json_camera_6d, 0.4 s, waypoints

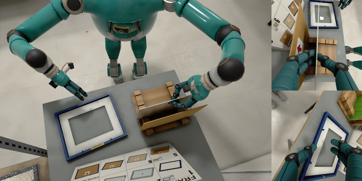R -266 14 853, 48 58 66, 67 25 -70, 35, tips 0 -8 146, 12 44 147, -12 44 147. L 155 37 717, -54 42 73, -29 -91 31, 0, tips 0 7 145, 12 -7 146, -12 -7 146. Camera 858, 2 -42 -91
{"right": {"position": [-0.266, 0.014, 0.853], "rotation": [0.568, -0.777, 0.272, 0.672, 0.247, -0.698], "gripper": 0.035, "thumb": [0.000, -0.008, 0.146], "index": [0.012, 0.044, 0.147], "middle": [-0.012, 0.044, 0.147]}, "left": {"position": [0.155, 0.037, 0.717], "rotation": [-0.791, 0.040, -0.610, -0.287, -0.905, 0.313], "gripper": 0.000, "thumb": [0.000, 0.007, 0.145], "index": [0.012, -0.007, 0.146], "middle": [-0.012, -0.007, 0.146]}}

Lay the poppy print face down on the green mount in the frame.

{"right": {"position": [-0.262, 0.010, 0.848], "rotation": [0.564, -0.793, 0.229, 0.649, 0.255, -0.716], "gripper": 0.040, "thumb": [0.000, -0.024, 0.146], "index": [0.012, 0.032, 0.147], "middle": [-0.012, 0.032, 0.147]}, "left": {"position": [0.154, 0.034, 0.707], "rotation": [-0.788, 0.040, -0.614, -0.294, -0.901, 0.319], "gripper": 0.000, "thumb": [0.000, -0.014, 0.132], "index": [0.012, 0.009, 0.138], "middle": [-0.012, 0.009, 0.138]}}
